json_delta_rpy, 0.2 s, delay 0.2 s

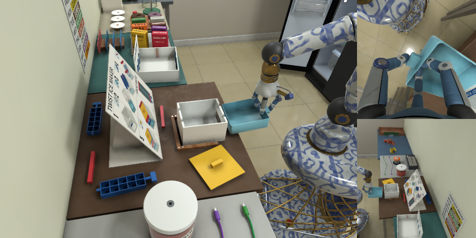R 351 18 73, -10 -4 -99, 93 35 -11, 18, tips 0 -25 147, 7 11 142, -6 11 142. Base. Camera 526 826 731, 16 -71 -69, -98 -21 -1

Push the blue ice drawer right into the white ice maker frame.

{"arm": {"grip": 0.02, "middle": {"middle_x": -0.7, "middle_y": -0.9, "middle_z": 0.7}}}
